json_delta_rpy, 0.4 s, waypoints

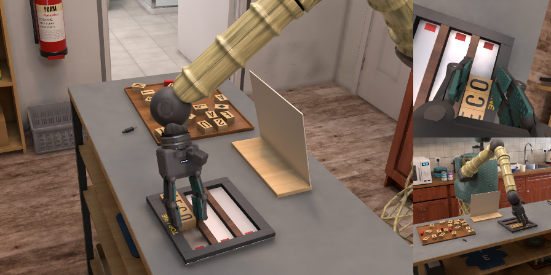R 852 -157 51, 5 42 -91, 99 -10 1, 45. Base. Camera 1303 588 752, -47 -72 -51, -85 53 4

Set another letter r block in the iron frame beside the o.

{"arm": {"position": {"x": 0.8, "y": 1.0, "z": 7.7}, "grip": 0.40}, "base": {"forward": -0.1, "left": 0.0, "turn_left": 0.0}}
